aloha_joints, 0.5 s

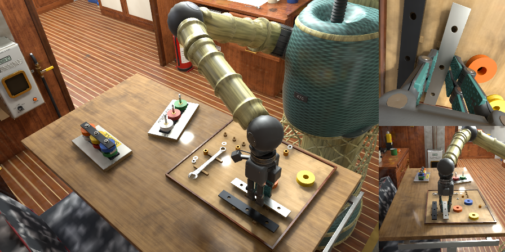R joints 118 6 70 94 -62 -74 -19, 659 207 887, 0 -1 -100, -99 -13 0, 26. Torso joints 454. Camera 1128 587 1653, -43 -63 -64, -78 62 -9
[2.062, 0.103, 1.228, 1.634, -1.087, -1.297, -0.326, 0.23, 0.454]

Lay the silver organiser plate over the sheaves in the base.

[2.121, 0.160, 1.271, 1.645, -1.038, -1.368, -0.291, 0.16, 0.454]
